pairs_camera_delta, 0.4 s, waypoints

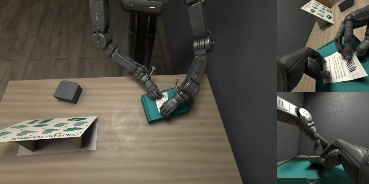R 135 18 796, 71 67 22, -11 41 -91, 0, tips 13 34 104, 17 42 105, 4 48 104, -10 49 102, -23 53 91. L 154 95 777, -4 43 90, 81 -51 28, 26, tips 12 -20 105, 18 -59 105, 3 -59 105, -11 -59 102, -23 -61 92. Base. Camera 829, 4 -43 -90

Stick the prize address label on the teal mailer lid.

R: position x=-1 y=+1 z=-2 rotation rx=+0.1 ry=+0.0 rz=+0.0 thumb thumb_x=+1 thumb_y=-2 thumb_z=+0 index index_x=+0 index_y=+4 index_z=+1 middle middle_x=+0 middle_y=+2 middle_z=+0 ring ring_x=+0 ring_y=+2 ring_z=+0 little little_x=+0 little_y=+2 little_z=+0 | L: position x=+1 y=+3 z=+7 rotation rx=+0.2 ry=-0.1 rz=+0.0 grip=-2 thumb thumb_x=+1 thumb_y=-2 thumb_z=-1 index index_x=+0 index_y=+1 index_z=+0 middle middle_x=+0 middle_y=-1 middle_z=+0 little little_x=+0 little_y=+0 little_z=+0 | base forward=+0 left=+0 turn_left=+0.0
